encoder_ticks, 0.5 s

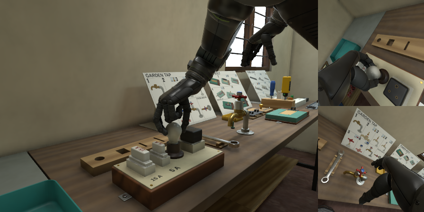R joints 135 11 -84 98 -90 96 -93, 434 49 299, 0 0 -100, 100 0 0, 96, tips 15 -12 123, 21 106 124, 4 106 125, -13 107 122, -28 104 102. L joints -7 120 13 124 78 -85 117, 407 439 120, -1 -1 -100, -32 -95 1, 35, tips 16 -20 124, 24 -71 125, 6 -71 125, -10 -40 61, -21 -40 55. Torso joints 185. Camera -34 746 276, 85 -50 -17, -51 -86 -1
3584,2175,1094,3165,1021,3140,989,96,15,-12,123,21,106,124,4,106,125,-13,107,122,-28,104,102,1970,3417,2192,3456,2933,1080,3375,35,16,-20,124,24,-71,125,6,-71,125,-10,-40,61,-21,-40,55,185

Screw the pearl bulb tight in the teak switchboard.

3583,2176,1093,3165,1021,3140,988,96,15,-12,123,21,106,124,4,106,125,-13,107,122,-28,104,102,2375,3333,1814,3492,2899,1403,2758,21,16,-42,119,22,-60,123,6,-59,122,-10,-40,58,-21,-40,53,185
